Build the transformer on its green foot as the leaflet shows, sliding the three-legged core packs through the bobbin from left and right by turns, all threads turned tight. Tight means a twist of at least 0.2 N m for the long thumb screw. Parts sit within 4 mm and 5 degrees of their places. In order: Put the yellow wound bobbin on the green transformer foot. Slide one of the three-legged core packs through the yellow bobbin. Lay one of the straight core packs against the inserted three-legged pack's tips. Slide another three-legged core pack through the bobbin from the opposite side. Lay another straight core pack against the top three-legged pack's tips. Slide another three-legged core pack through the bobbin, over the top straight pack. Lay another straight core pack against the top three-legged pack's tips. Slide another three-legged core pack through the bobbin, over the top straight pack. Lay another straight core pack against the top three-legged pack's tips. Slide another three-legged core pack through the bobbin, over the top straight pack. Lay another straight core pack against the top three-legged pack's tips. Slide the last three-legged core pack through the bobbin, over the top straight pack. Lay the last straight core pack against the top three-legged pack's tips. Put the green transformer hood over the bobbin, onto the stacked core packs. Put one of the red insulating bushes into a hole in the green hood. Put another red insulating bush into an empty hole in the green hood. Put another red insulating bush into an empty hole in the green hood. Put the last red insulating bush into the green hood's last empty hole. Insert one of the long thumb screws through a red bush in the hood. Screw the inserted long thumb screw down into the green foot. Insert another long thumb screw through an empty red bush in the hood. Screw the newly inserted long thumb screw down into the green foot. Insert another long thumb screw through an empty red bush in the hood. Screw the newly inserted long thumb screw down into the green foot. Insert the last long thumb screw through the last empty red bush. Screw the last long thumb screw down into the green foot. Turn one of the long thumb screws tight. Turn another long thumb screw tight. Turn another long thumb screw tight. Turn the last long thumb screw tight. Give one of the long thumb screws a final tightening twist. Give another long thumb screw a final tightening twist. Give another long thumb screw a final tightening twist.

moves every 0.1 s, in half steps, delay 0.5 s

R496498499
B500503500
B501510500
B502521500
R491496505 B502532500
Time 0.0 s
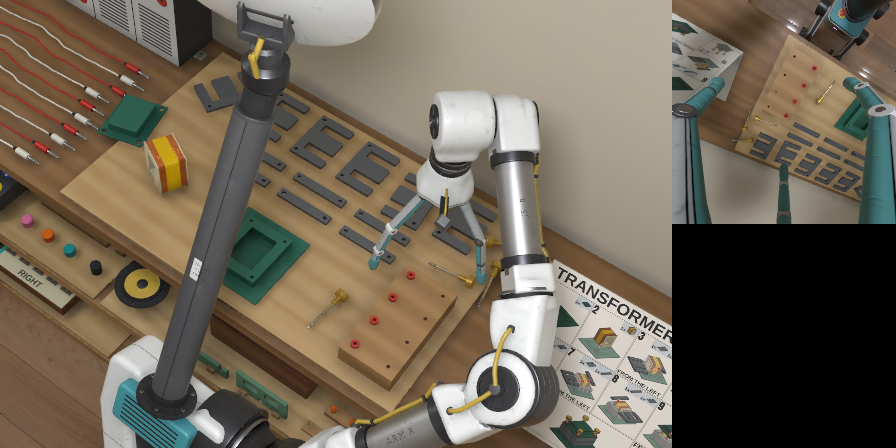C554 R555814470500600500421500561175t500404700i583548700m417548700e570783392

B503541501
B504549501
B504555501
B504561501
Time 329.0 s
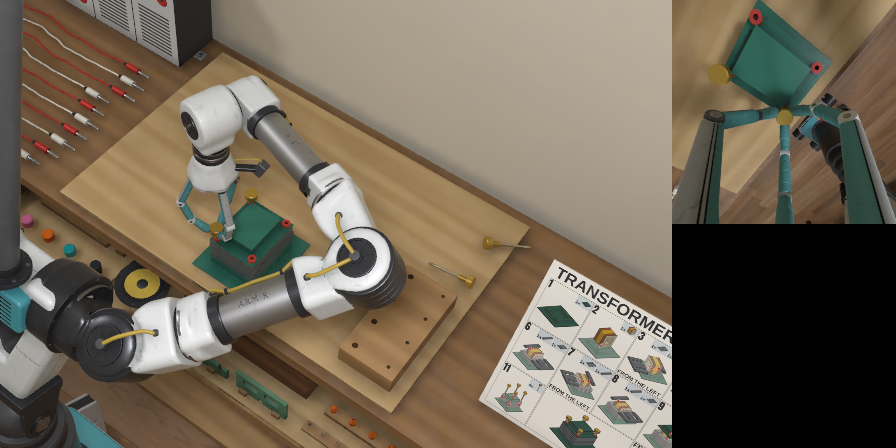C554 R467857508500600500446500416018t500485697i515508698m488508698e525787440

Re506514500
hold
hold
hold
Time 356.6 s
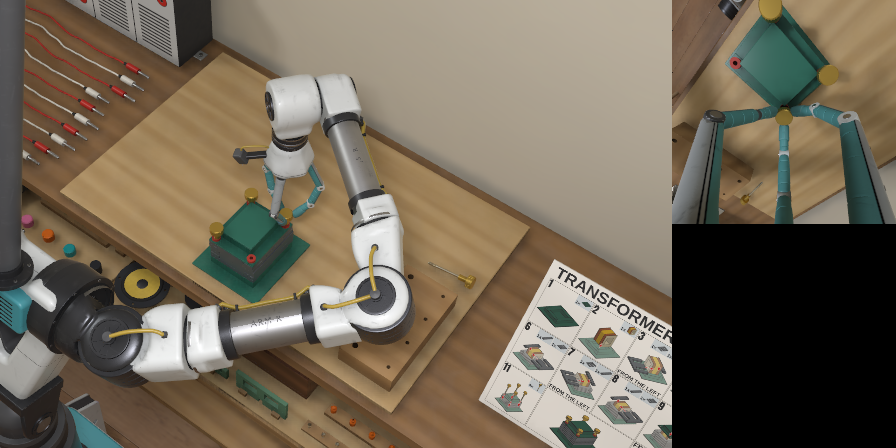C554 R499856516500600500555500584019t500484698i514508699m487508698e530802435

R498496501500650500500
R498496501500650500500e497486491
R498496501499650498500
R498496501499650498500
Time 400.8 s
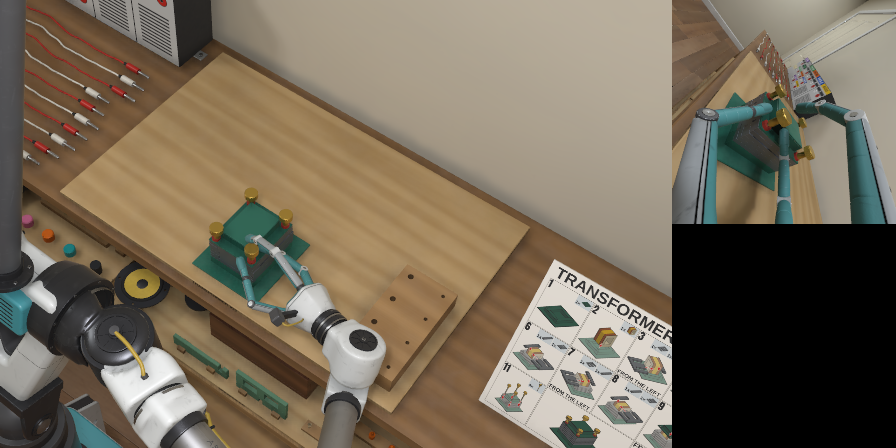C554 R484857496438514577563450559042t500472699i523514699m476514699e499833355

R496486501474500479500
R496486501474500479500e524468521
R497488499479502482500e514448516
R497492499483502487500e508436510
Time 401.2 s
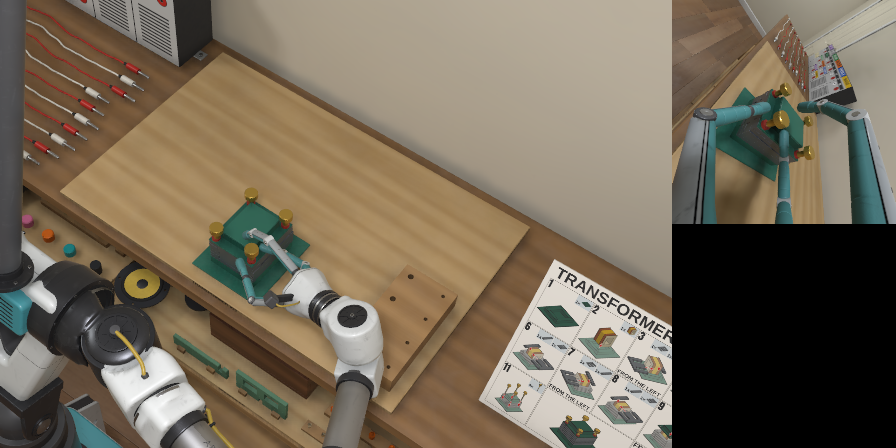C554 R484856495442537573555453569044t500472699i524514699m476514699e501830356

R494494502489500491500e504436507
R494492502491500492500e501436510
R496492501491500492500e497428509
R497494503489500491500e498426511
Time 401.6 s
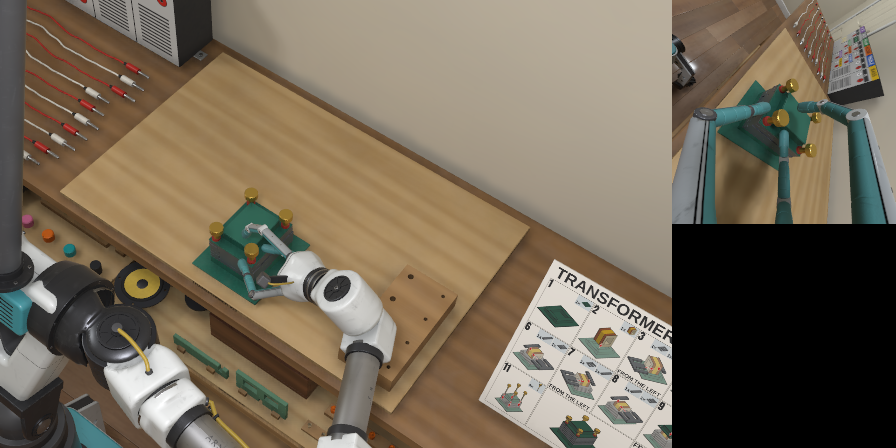C554 R484855495448555566550457575044t500472699i524514699m476514699e505825359

R495494504489500491500e497428516
R493494504490500491500e497436516
R492494503490500491500e493434517
R494494502490498491500e494436519
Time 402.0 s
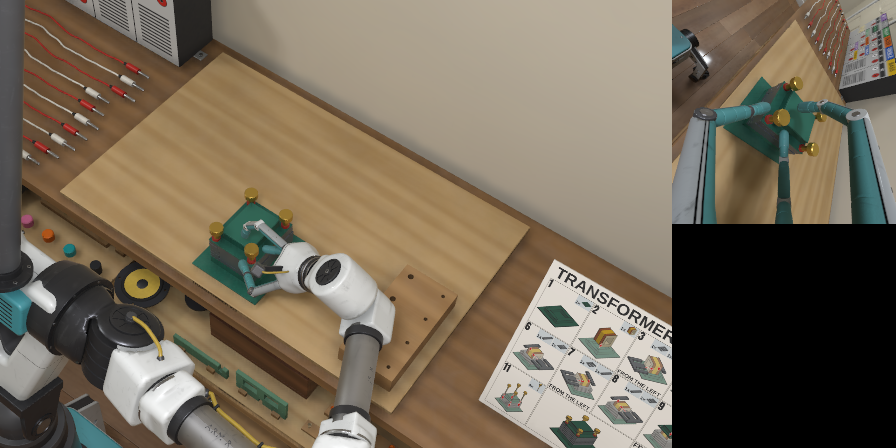C554 R484855494451561562549460578044t500472699i524514699m476514699e505813361

R494494502489498493500e496444518
R495494504489500493500e494448521
R497494503488500489500e489434525
R494492506479500482500e473382551
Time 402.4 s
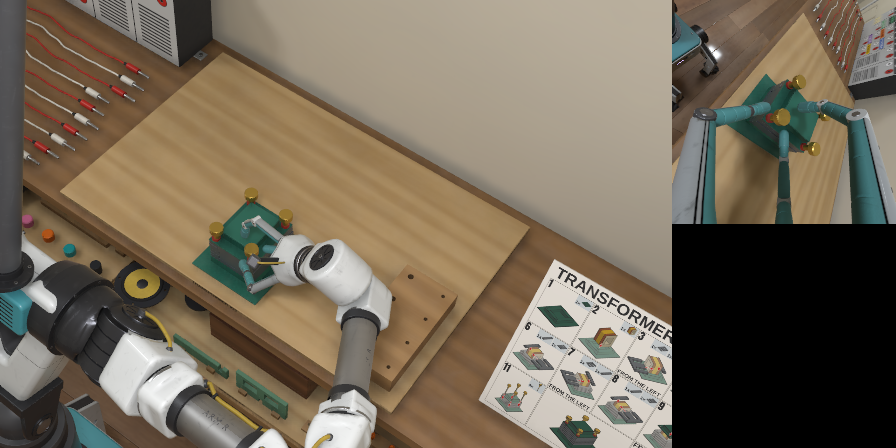C554 R484855495455568558546462580044t500472699i524514699m476514699e505801364

R492490509468500473500e452332584
R487490513459500467500e428304617
R484492514454500463500e401304645
R485494511457500466500e395336645
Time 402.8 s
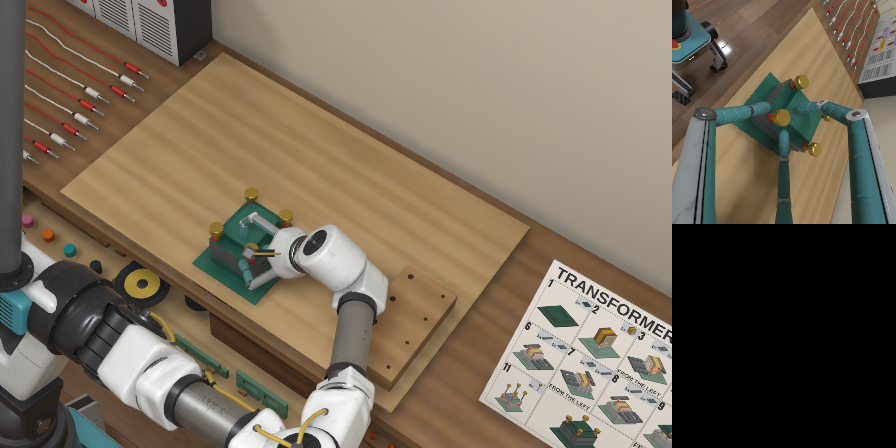C554 R484855495458574553544466583044t500472699i524514699m476514699e503790368

R490496508471500476500
hold
hold
R503498495500500500500
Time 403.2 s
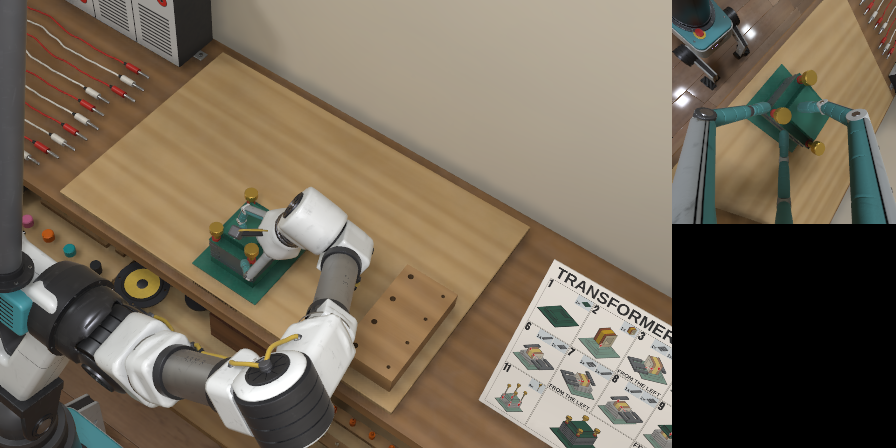C554 R484855495473590535539477589044t500472699i524514699m476514699e491758386

R499498498
hold
R496498501501486496500
R496498501502464489500e537524496
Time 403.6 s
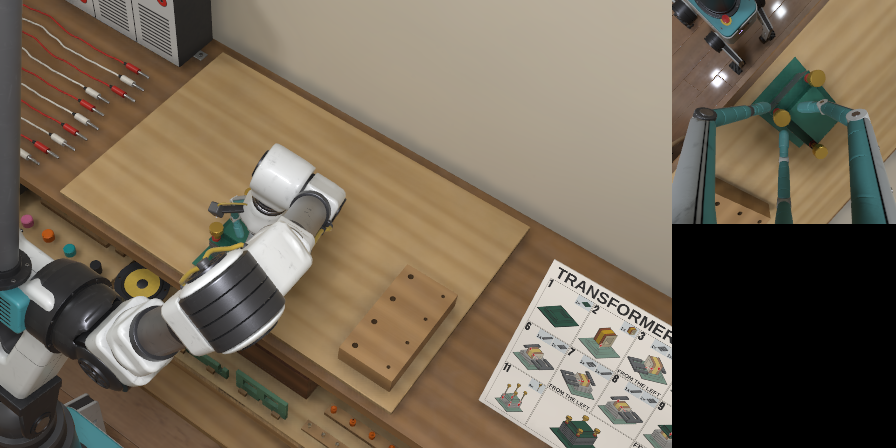C554 R483855495483596522537485592044t500472699i524514699m476514699e481745399

R496498501502436480500e556536496
R495498504504408473500
R495496504502390470500e575550511
R496496506501382470500
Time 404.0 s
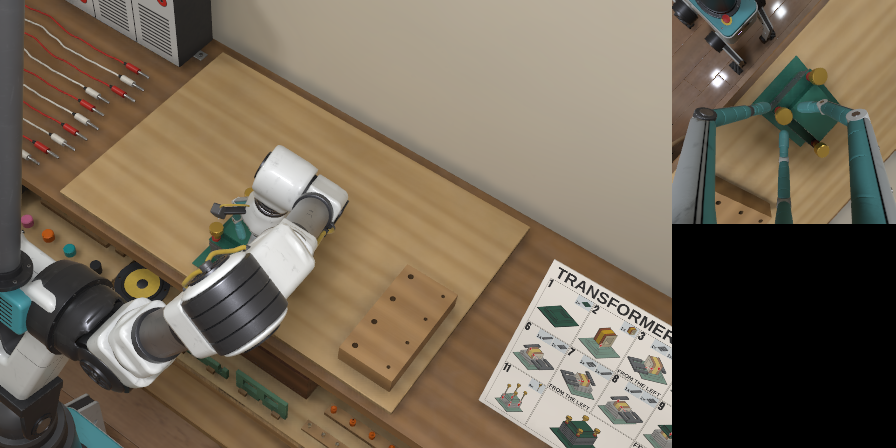C554 R484855495483596522535485592044t500472699i524514699m476514699e482745399

R496496506499380473500e580556524
R497498503495380474500e570550531
R495498504494380477500
R497498503493378479500
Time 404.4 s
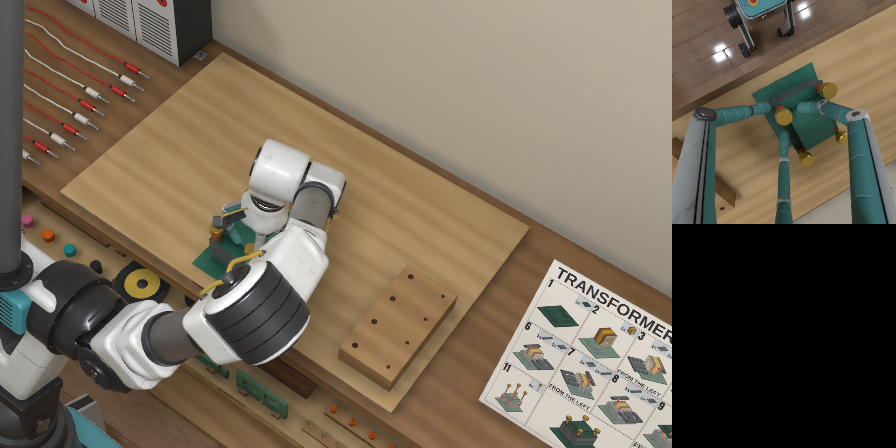C554 R483855495487598516486482597044t500472699i524514699m476514699e491751400

R495496504492376484500
R495498504492374488500
R495498504495370491500e538534525
R496500501496366495500
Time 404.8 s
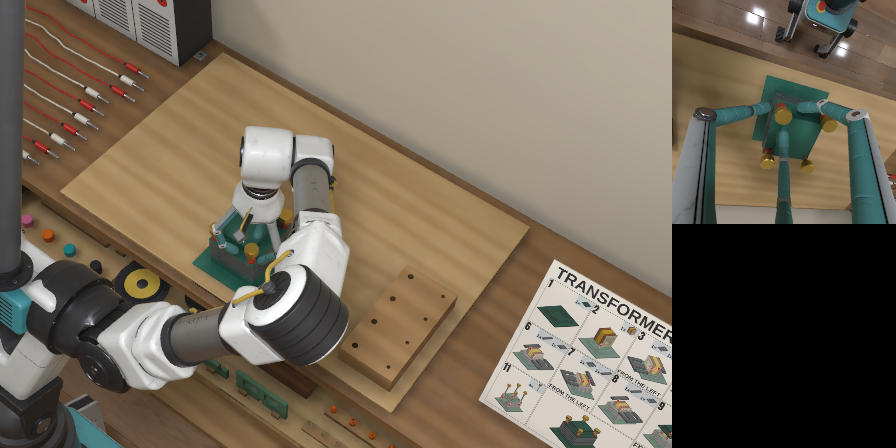C554 R484855495494600507423490563044t500472699i524514699m476514699e502758405

R496500499499362498500
R497500499500362500500
R497498499500360500500e539548502
R497498499500360500500
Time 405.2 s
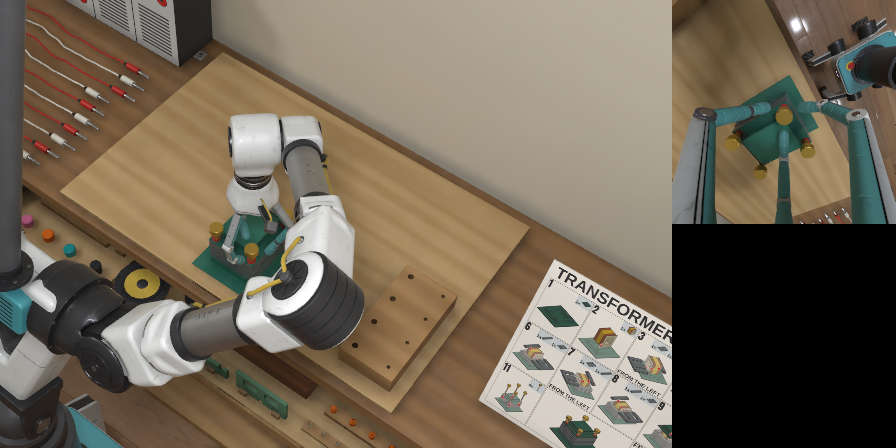C554 R484855495499600500400500493044t500472699i524514699m476514699e507761411

R498498501499360498500
R496500501500360500500
R496500501500358500500
R496500499500358500500
